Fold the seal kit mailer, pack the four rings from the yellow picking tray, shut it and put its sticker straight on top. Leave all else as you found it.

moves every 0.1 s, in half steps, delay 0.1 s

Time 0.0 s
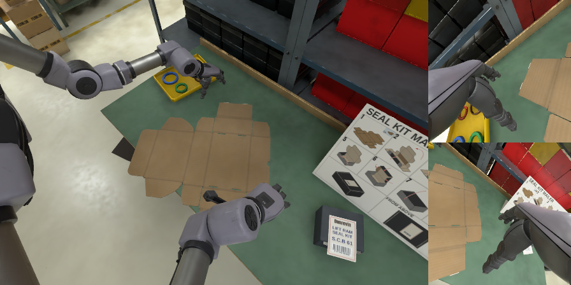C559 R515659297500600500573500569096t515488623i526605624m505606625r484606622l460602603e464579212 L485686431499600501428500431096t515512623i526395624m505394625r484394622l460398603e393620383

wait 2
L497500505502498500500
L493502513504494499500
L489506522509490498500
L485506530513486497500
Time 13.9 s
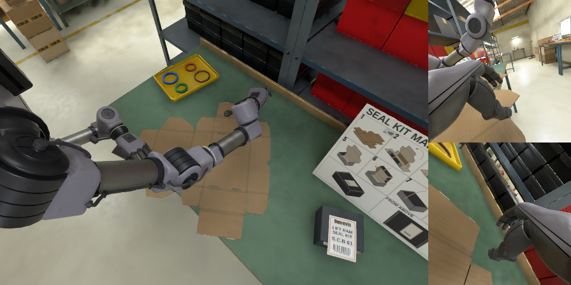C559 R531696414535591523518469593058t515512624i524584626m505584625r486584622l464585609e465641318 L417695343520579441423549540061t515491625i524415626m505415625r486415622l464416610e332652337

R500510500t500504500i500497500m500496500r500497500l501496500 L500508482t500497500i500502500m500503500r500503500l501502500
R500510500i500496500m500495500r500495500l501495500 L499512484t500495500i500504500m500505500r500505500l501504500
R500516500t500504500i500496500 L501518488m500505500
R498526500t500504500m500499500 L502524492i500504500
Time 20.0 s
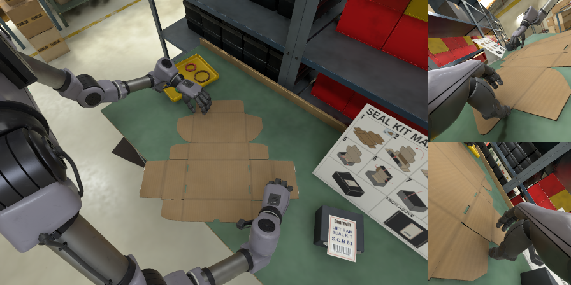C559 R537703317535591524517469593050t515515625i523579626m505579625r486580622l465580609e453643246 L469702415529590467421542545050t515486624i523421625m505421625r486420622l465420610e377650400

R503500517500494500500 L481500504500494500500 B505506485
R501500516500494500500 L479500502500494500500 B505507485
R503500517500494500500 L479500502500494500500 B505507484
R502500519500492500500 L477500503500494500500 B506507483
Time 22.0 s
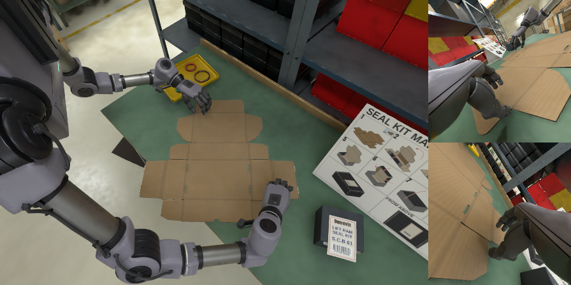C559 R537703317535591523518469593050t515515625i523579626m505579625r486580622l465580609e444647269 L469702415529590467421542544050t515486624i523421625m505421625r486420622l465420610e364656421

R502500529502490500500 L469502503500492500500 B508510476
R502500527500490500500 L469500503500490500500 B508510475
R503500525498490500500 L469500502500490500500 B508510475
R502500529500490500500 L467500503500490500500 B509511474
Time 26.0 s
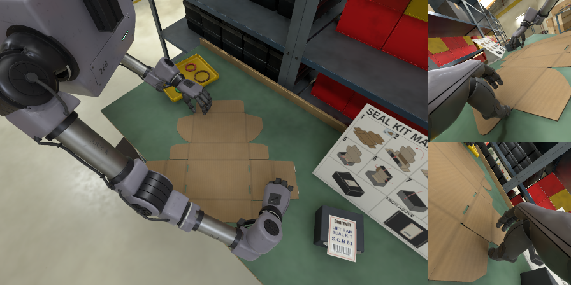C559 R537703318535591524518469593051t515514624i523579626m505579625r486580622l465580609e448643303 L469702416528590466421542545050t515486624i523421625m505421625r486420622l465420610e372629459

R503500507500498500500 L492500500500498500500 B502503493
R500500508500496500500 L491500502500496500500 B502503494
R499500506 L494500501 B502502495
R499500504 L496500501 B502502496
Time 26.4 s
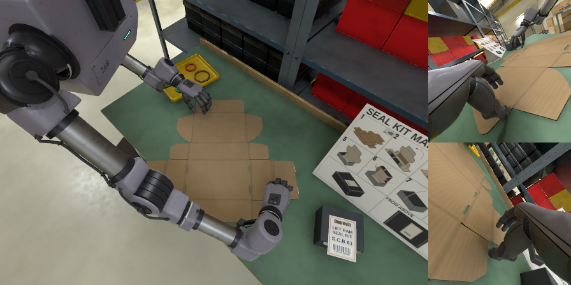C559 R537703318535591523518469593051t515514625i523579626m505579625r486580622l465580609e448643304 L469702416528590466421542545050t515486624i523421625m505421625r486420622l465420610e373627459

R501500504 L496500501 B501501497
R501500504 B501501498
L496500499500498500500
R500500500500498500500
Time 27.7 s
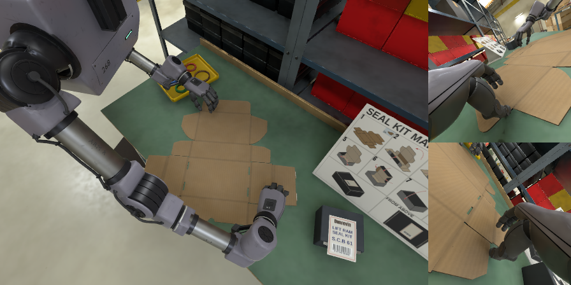C559 R530703312534591524518469593050t514515625i523579626m505579625r486580622l465580609e441645300 L480702419527590467422541547050t515486624i523421625m505421625r486420622l465420610e385633470

R435502468t502499499 L599500515504504501500
R436502474 L596500508t500499500
R433502478 L600500501502504500500
R432502481 L597500494504504501500
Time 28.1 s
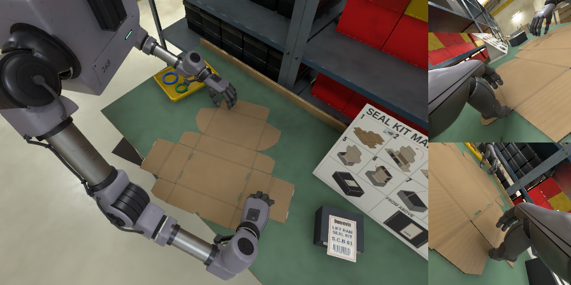C559 R517703306534591523518469593051t515513624i523579626m505579625r486580622l465580609e426649296 L501703422525591468423539550051t515487624i523421625m505421625r486420622l465420610e406641479

R429502487 L601500489504504501500t500498500
R426500490 L600500483504504501500
R427500497t501501501 L595502475504504499500
R428502503 L596502471502504498500
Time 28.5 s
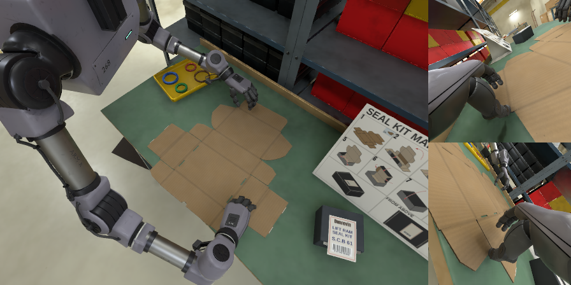C559 R501703303534591523519469593051t515513624i523579626m505579625r486580622l465580609e410650294 L523703419523593470424536554049t515485624i523421625m505421625r486420622l465420610e427648476

R430502512 L593502467502504500500
R431502518 L590500462504504501500
R436502521t501501500 L580500460t500501500
R441502526 L574500459502502498500
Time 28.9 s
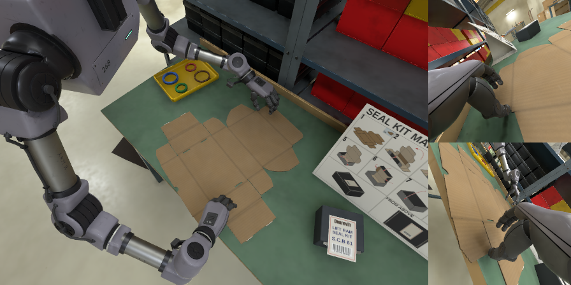C559 R486703306534591523519469593050t515514625i523579626m505579625r486580622l465580609e394649293 L543703411522593472426535557049t515485624i523421625m505421625r486420622l465420610e445653466

R454502525 L557500465502502498500
R467502520 L540500474502502498500
R482498506 L520496492
R493488496502500498500 L507486504500502500500t500502500i500498500m500498500r500499500l500498500
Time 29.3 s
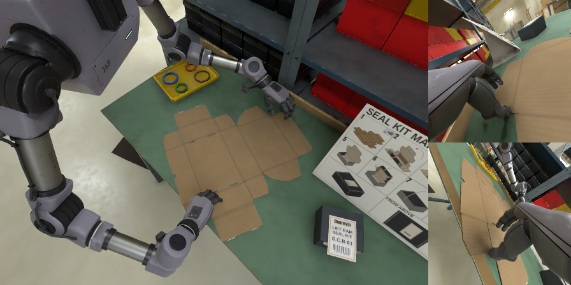C559 R477703310534591523519469593050t515515624i523579626m505579625r486580622l465580609e386648294 L554703405522594473427534559050t515486624i523421625m505421625r486420622l465420610e454654459

R494456501509508498500 L495456503503512503500t500505500i500495500m500495500r500496500l499495500
R488430510515518495500t499499500 L484428490507522506500m500495500
R480444518520522492500 L460444477508528510500
R472472525522524492500 L436476466510532510500
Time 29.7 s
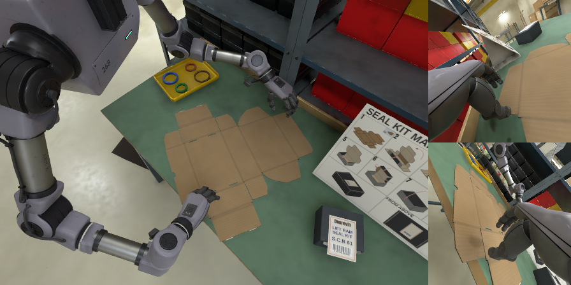C559 R475692312539588527525461589050t516515624i523579626m505579625r486580622l465580609e377644291 L552692404516595474433530568058t515490624i524416625m505417625r486417622l464415610e456652463

R465490531522526492500 L422500461510534510500r500499500
R459496536524526493500 L417504456510534512500
R458498536524526493500 L414506455510534512500
R459498536522526490500 L414506455510534510500
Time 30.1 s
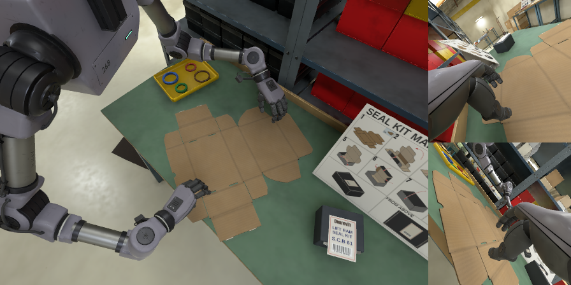C559 R469690318547582533537448577050t515514624i523579626m505579625r486580622l465580609e366641296 L537692397504598479448520583060t515491624i524416625m505416625r486416622l464415610e453653461

R457498538522526490500 L414506455510536510500
R457500538522526492500 L415506455510534512500
R459498538522526492500 L416506453510534512500
R459498538522526492500 L414506453510534512500
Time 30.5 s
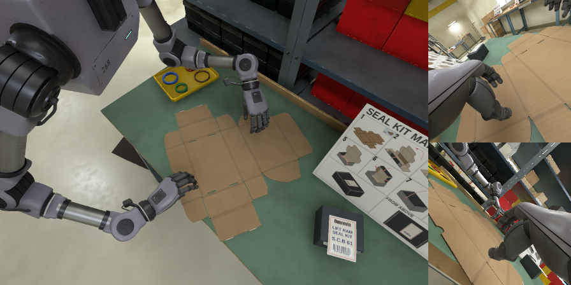C559 R459689327560571535548432555050t515514624i523579626m505579625r486580622l465580609e351637315 L516693386491599488472509596060t515491624i524416625m505416625r486416622l464415610e445657449

R459500538522526492500 L414506453510534510500
R459498538522524492500 L418506454508532510500
R459498536522524492500 L429506460508528510500
R464498535520524494500 L442504467506524509500
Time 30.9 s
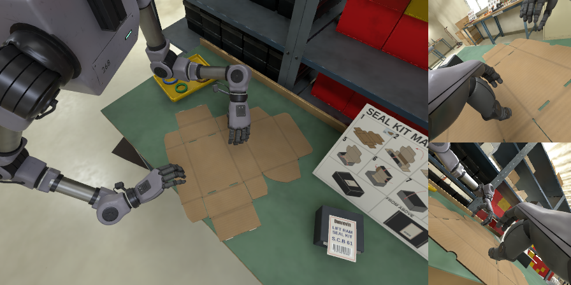C559 R450688335571562534552421533050t515514624i523579626m505579625r486580622l465580609e345633334 L497695377483598498495501600060t515491624i524416625m505416625r486416622l464415610e437658435

R478500524511514496500 L465500482503514505500
R494500507504504499500 L491500496
hold
hold
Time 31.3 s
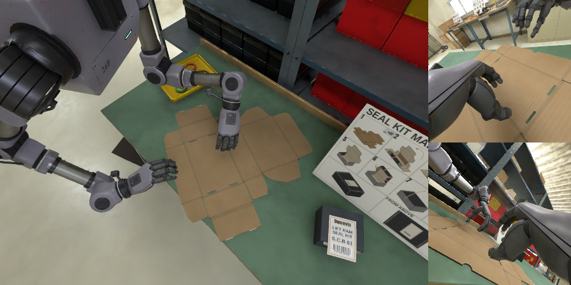C559 R447688339576557531553418522050t515514624i523579626m505579625r486580622l465580609e344631340 L491695374480598502504498600060t515491624i524416625m505416625r486416622l464415610e435658431

R503524497500496500500 L498522498500498502500
R506544491500494500500 L500542498500496500500
R506530491 L500542498
L498536500
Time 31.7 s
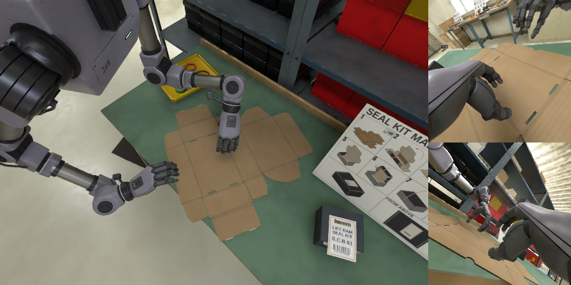C559 R447692338575557533552418523050t515514624i523579626m505580625r486580622l465580609e346634338 L491700373479598502502498600060t515491624i524416625m505416625r486416622l464415610e435658431

L495532503
L494528507500500500500
L496522507
hold
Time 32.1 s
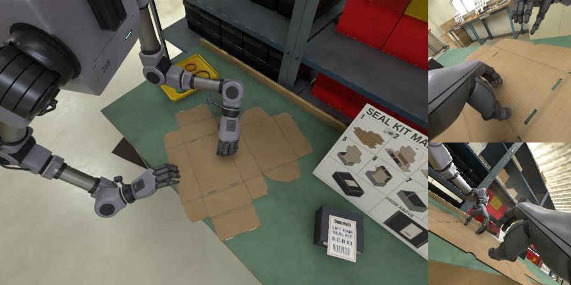C559 R447694337575557534552418523050t515514624i523579626m505579625r486580622l465580609e347635338 L491705373480598500502501600059t515491624i524416625m505417624r486416621l464415610e434658433

L496520507m500499501
Lm500498502
R500502502
R503518503 Lr500499502
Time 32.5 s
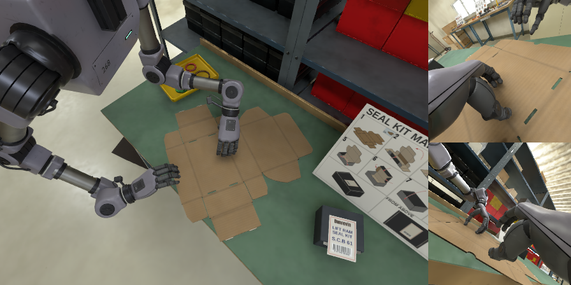C559 R447694337575557534552418523050t515514624i523579626m505579625r486580622l465580609e347635338 L491705373481598499503502600059t515491624i524416625m505416624r486416621l464415610e434658433

R508532502
R508532502
R503524503 Lm500498502
R507512504 Lr500498502
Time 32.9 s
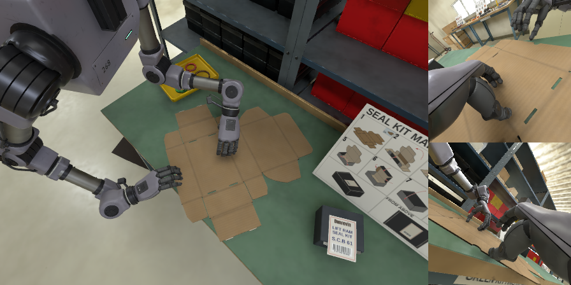C559 R449700338575557534552418523050t515514624i523579626m505579625r486580622l465580609e352639338 L491705373481598499503502600060t515491624i524416625m505416625r486416621l464415610e433658433

R515506505t500499500 L495520505
R521502507t500497500 Lm500497502
R525502509 Lr500497501
R525500509t499498501 Lm500495502
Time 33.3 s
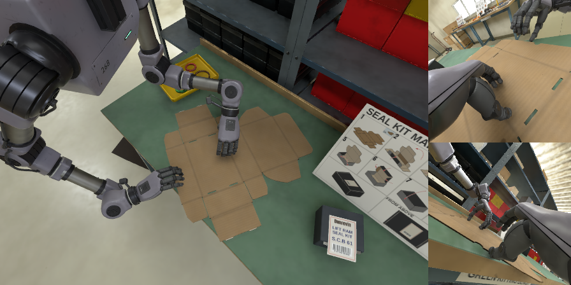C559 R450700338574558533553419523049t516515624i523579626m505580625r486580622l465580609e352639339 L491705373482598498502502600059t515491624i524416625m505418625r486417622l464415610e433658433

R521496509 L492520507r500496501
R513492507 Lm500495502
R511490506t500502501
R509488504501500496500t501505501 Lm500495502
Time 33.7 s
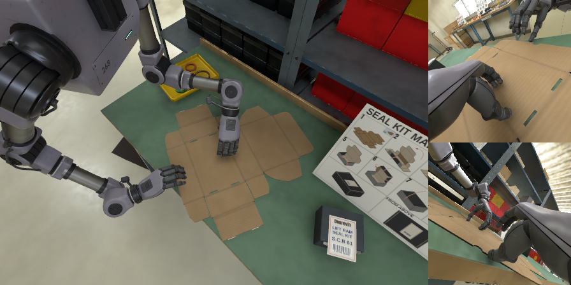C559 R452698339574559533554419524056t514508625i523579626m505579625r486580622l465580609e352639340 L491705373482598499501502600059t515491624i524416625m505417625r486416622l464415610e433658433

R509488504500500498500t501508500 L489522504m500495502
R509488504500500502500t501512500 Lm500495502r500497500
R509484504497500503500t501515500 Lm500494502
R513480505496500507500t502517499
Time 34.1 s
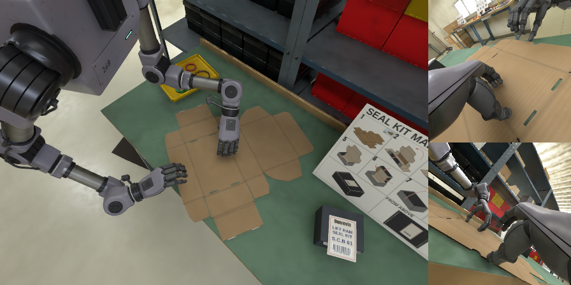C559 R453696339572561533556421524060t514504625i523579626m505580625r486580622l465580609e350637340 L491705373482598499501502600059t515491624i524416625m505417625r486416622l464415610e433658433

R519476506494500511500t502519499 Lr500496501
R521474509494500511500t502521499 Lm500493503
R523474509496500511500t502523498 L491520506
R525474509496498511500t502525498
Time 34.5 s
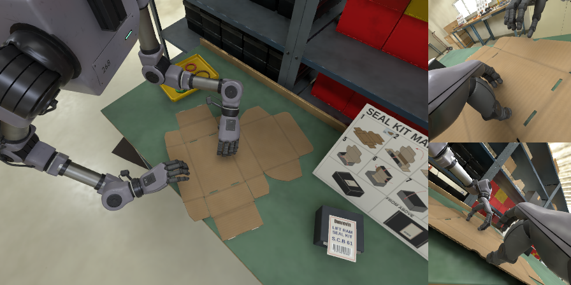C559 R455693340567569529563427528060t514504624i523579626m505579625r486580622l465580609e348635340 L491705373482598499501502600059t515491624i524416625m505417625r486416622l464415610e433658433

R527476510494498509500t503526497
R527480510494500509500t503526497 Lm500493502
R527482510496500507500t503526497
R521490507499500504500t503524497 Lm500492502
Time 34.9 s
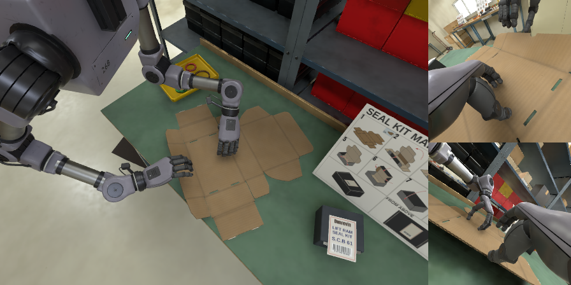C559 R458688341557578525571438532051t514513624i523579626m505579625r486580622l465580609e346634339 L491705373482598499501502600059t515491624i524416625m505416625r486416622l464415610e433658433

Lr500496500
hold
R502500502t500491502 L491522504
Rt499483503
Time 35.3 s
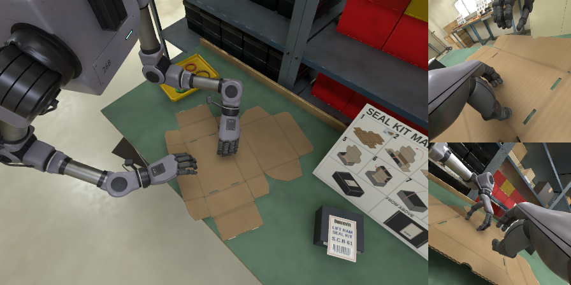C559 R461687342557579525572438532031t517534621i523579626m505580625r486580622l465580609e348635340 L491705374482598499502502600060t515491624i524416625m505415625r486414622l464415610e433658433

Rt498482503 L491520502m500493503
hold
R495500497497498505500 Lm500494503r500498501
R487502495493498515500
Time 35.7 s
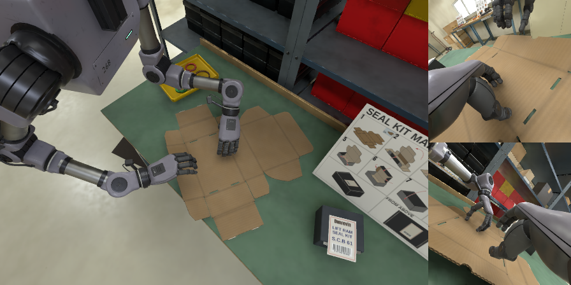C559 R461687342557578525572438531048t515516624i523579626m505580625r486580622l465580609e348635340 L491705374481598499502502600060t515491624i524416625m505415625r486414621l464415610e433658433

R479506491490498520500 Lr500499501
R475512491491498521500
R474522488493498515500 Lr500499500
R470538487496500507500
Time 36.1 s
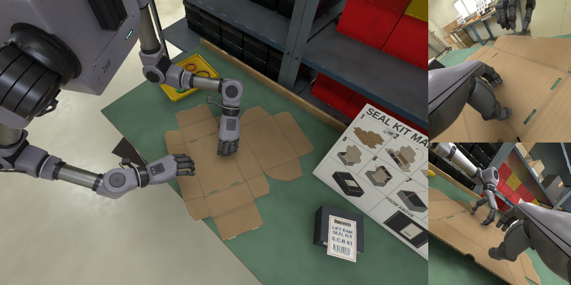C559 R457689340545587521579451537050t515515624i523579626m505580625r486580622l465580609e344632331 L491705374481598499502502600060t515491624i524416625m505416625r486415622l464415610e433658433

R473550490
R482558496
R500550502
R521524509
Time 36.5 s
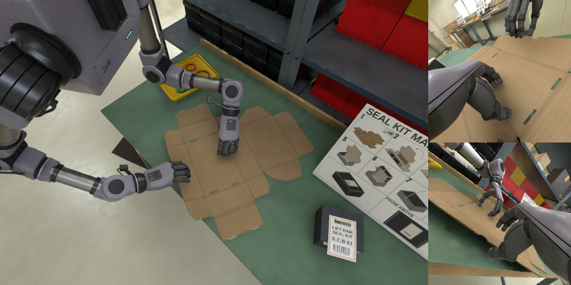C559 R452700339543588520580453537050t515515624i523579626m505579625r486580622l465580609e346634335 L491705374481598499502502600060t515491624i524416625m505416625r486415622l464415610e434658433

R530496511m500499500 Lm500493503r500499500
R528472510499500504500
R528456512496498509500t500503500i500497500m500497500r500497500l501497500
R536454514492498517500t500506500m500499500r501494500l501494500
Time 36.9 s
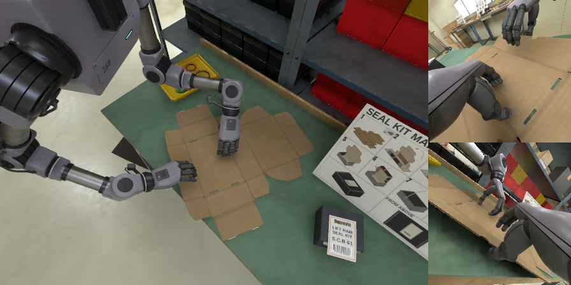C559 R459698342541589519581455537051t515513625i523579626m505579625r486580622l465580609e349637334 L491705374481598499502502600060t515491624i524416625m505416625r486415622l464415610e434658433

R545462518491500523500t501518497i499492499m500497499
R551470519488500526500t503532492i499487497m500494498 Lr500500501
R555482518489498522500t503533491i499487497m500493498 Lm500492503r500501500
R555496518495494513500t504536487i499486496m500492498
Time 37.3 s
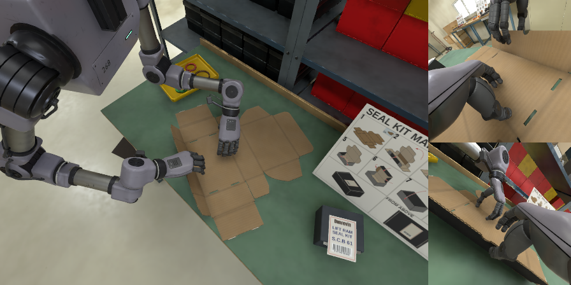C559 R468691345525596511587472541030t515527623i522568624m505574624r487574622l466574609e359645331 L491705373481598499502502600060t515491624i524416625m505417625r486415622l464415610e434658433

R553508522499488506500t502519493i500495499m500497499 Lm500491503
R551520521499484504500t501510497m500499500
R543524519500486502500t500496502i500503501m500503501
R528522514502490502500t499490504i501506502m500504501
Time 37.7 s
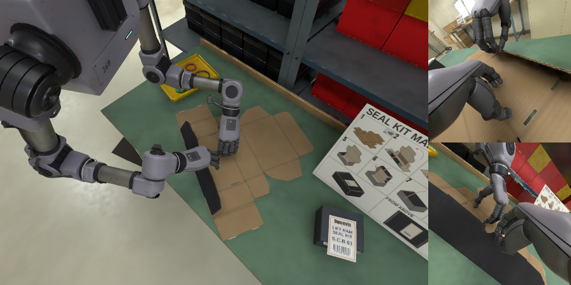C559 R480694349519597511584478549003t517547616i522561622m505569623r487574622l466574609e373652337 L491705374481598499502502600060t515491624i524416625m505416625r486415622l464415610e434658433

R516522510500492502500t499499502i500496500m500494500r500497500l501497500
R512528509500492502500t499503501m500492500r501494500l501494500
R510530508t499503501 L491504514m500490502
R511526506501498504500t498495504i500502501m500500501r500498500l500498500 L491468533507498504500
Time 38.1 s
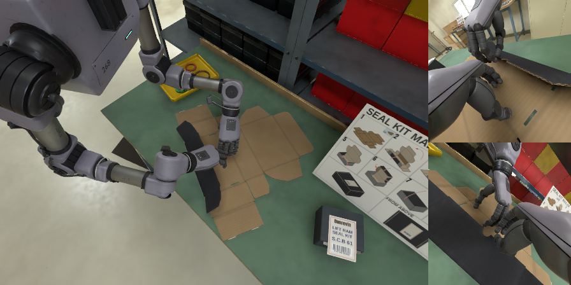C559 R483696350517598512582479553003t518544617i522559622m505565623r487570622l467570609e378653337 L491705373481598499502501600060t515491624i524416625m505416626r486416622l464415610e433658434

R512522511505500505500t497481507i501510502m500506501r500502500l500502500 L494446548502494500500t500496500i500503500m500503500r500503500l500502500
R507510508505502505500t497472508i501513503m500509502r500505500l499505500 L499456543491488494500t500495500i500505500m500508498r500505500l501504500
R500510502505502507500i501507502m500503501r500500499l500501500 L494482538482482490500m500509498
R500508502505500507500t499477504i500506501m500503501r500502500l500502500 L493494541478480489500l501503500
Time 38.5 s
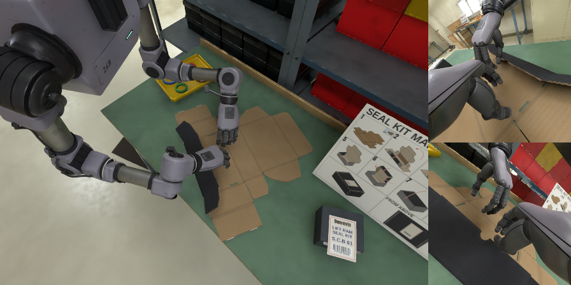C559 R486698351514598514583480552022t516533623i522569625m505571625r487572622l467572609e382655337 L491696382484599494495505600055t515487624i524419625m505415626r486419622l465418610e429658447

R502508502505500505500i500501500m500499500r500499500l500499500 L497498544476478487500t500501500i500500501m500501500
R502510502505500505500t499481501i500504500m500504500r500504500l499503500 L497500544475478484500t501494500i500503500m500501500
R503504503507502506500t500498500i500500499m500501500r500501500l500501500 L495500544474478486500t501500500i500501500
R508500502505502505500t500503499i500503500m500504500r500504500l499504500 L499500545476478487500t500498500
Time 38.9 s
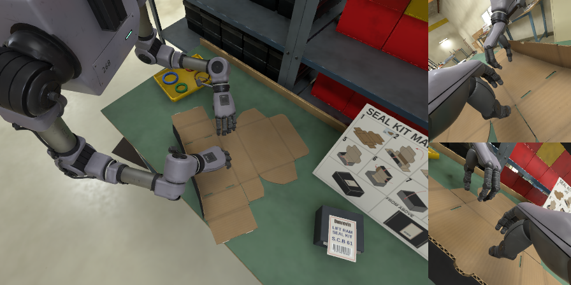C559 R486699352509598518584483551045t515513625i523573626m505572625r487573622l466573609e384655336 L490696391496597475481524595050t515484624i523422626m505417625r486420622l465420610e420652464

R508500502505502507500 L498502547477478485500t500502500i500499500m500503500
R505502503505502507500t500500499i501506500m500506500r499506500l499506500 L496504546477478485500i500499500
R506502501505500505500t500499500i500503500m500503500r500503500l499503500 L496504546477476485500
R508500502505500505500t500496500i501505500m500505500r500505500l499505500 L499506545477476485500
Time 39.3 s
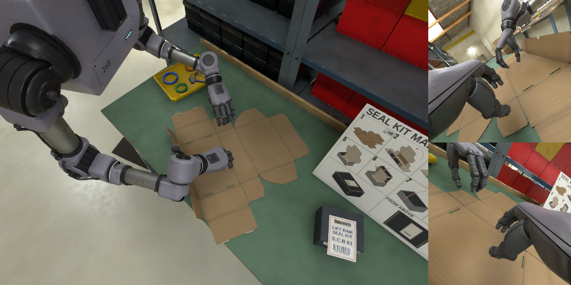C559 R487699352505597522586485549045t515516624i523576625m505577625r487577622l465578609e388656335 L490695400511590458469543585049t515485624i523421625m505420625r486420622l465420610e409645474

R508500500505502507500t500499500i500502500m500501500r500501500l500501500 L499506545477478485500
R506502501505502507500t500496500i500504500m500504500r500504500l499504500 L497506544477478485500
R506502501503502505500t500498500i500502500m500502500r500502500l500501500 L498504536483480486500
R506500501503502505500t500495500i500505500m500505500r500505500l499504500 L501504516491488492500
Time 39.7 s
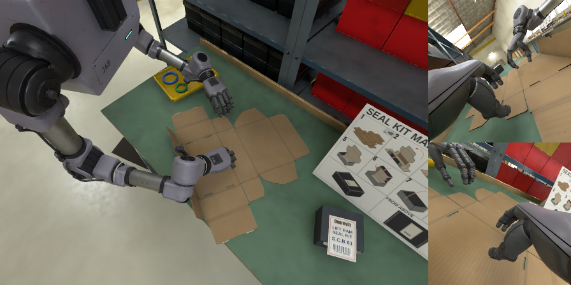C559 R489699353500597525587487548052t515514624i524580625m505580625r486580622l465581610e390657335 L490695409528580446462560570050t515485624i523421625m505421625r486420622l465420610e401641474

R508500502505502507500t500498500i500502500m500502500r500502500l500501500 L501502504
R510500502505502507500t500496500i500504500m500504500r500504500l499503500
R508502502505500505500t500498500i500501500m500502500r500501500
R506502501505500505500t500495500i500505500m500505500r500505500l499505500
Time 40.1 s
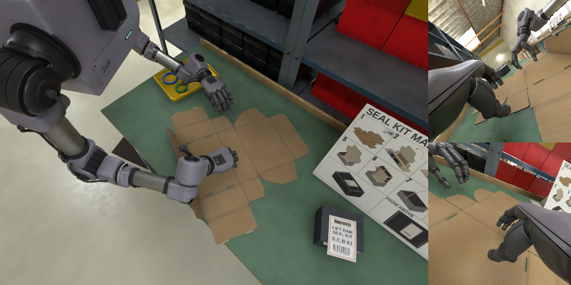C559 R490699353496596529588490546059t515510624i524584625m505584625r486584622l464584610e394657334 L491695411532578446461563567050t515485624i523421625m505421625r486420622l465420610e400641473

R506500499505502507500t500498500i500502500m500502500r500502500l500502500
R506500501505502507500t500495500i500505500m500505500r500505500l499504499
R506502501505502505500t500498500i500502500m500502500r500502500l500501500
R506502501505502505500t500495500i500505500m500505500r500505500l499504499
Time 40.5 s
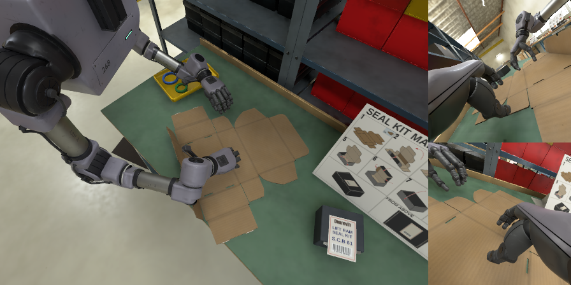C559 R491699353492594532589492545067t515506625i524588625m505588625r486588622l463588609e396658333 L491695411532578446461563567050t515485624i523421625m505421625r486420622l465420610e400641473

R508500502503502507500t500498500i500502500m500502500r500502500l500501500
R508500502505502507500t500495500i500505500m500505500r500505500l499503499
R505504503503500507500t500493500i501507500m500507500r499507500l499505498
R503512503498496508500t500490500i501509500m500510500r499510500l498508497
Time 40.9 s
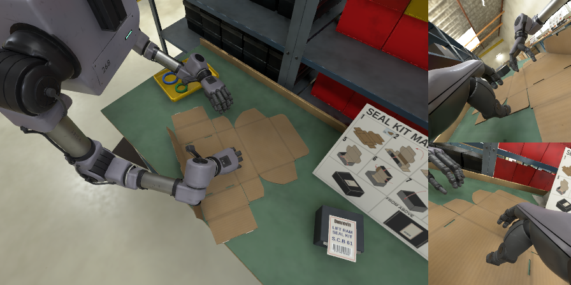C559 R493699354488593536590495543076t515502625i525592626m505593626r485593622l463591608e400658332 L491695411532578446461563567050t515485624i523421625m505421625r486420622l465420610e400641473

R503516503496496509500t501489499i501510499m500510500r499509500l498508496
R503518503494496511500r499507500
R501518504494494511500
R501518504496494511500t500499500i500501500
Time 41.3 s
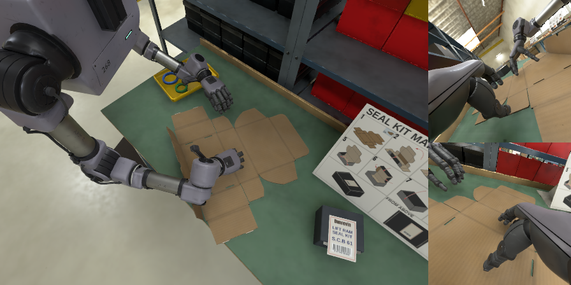C559 R493703355480593532589503546096t515490624i526603625m505603626r484603622l461598606e404658333 L491696411532578446461563567050t515485624i523421625m505421625r486420622l465420610e400641473

R499520504496496509500
hold
Rr500505500
R491520502498500510500r499507500
